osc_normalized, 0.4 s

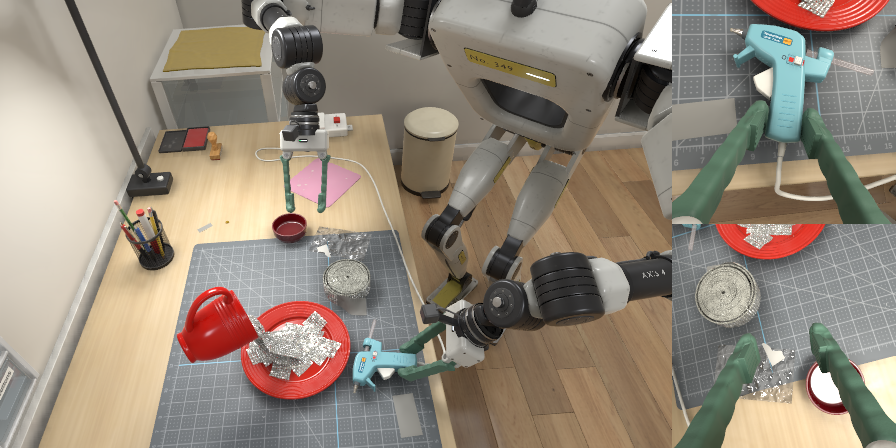R 639 -194 144, 44 35 -83, 62 -78 0, 50. L 745 167 36, 33 -50 -80, -84 -55 0, 32. Camera 1135 389 837, -50 -50 -70, -67 74 -5

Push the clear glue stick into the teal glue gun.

[0.000, 0.001, 0.000, 0.000, 0.000, 0.000, 0.19, 0.001, -0.001, -0.061, 0.000, 0.000, 0.000, 1.00]
